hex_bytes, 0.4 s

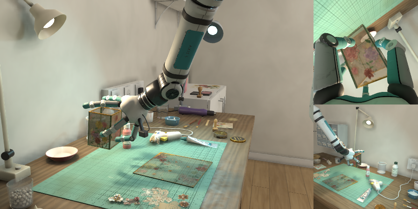R -156 257 898, -78 58 23, -55 -82 17, 158, tips 0 -53 142, 46 -13 149, 64 89 136, -64 89 136, -46 -13 149. Camera 391, 0 20 98, 100 -1 0

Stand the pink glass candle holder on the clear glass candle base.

79058A44F8647F87F3000800800800800800800800800800800800800800800800
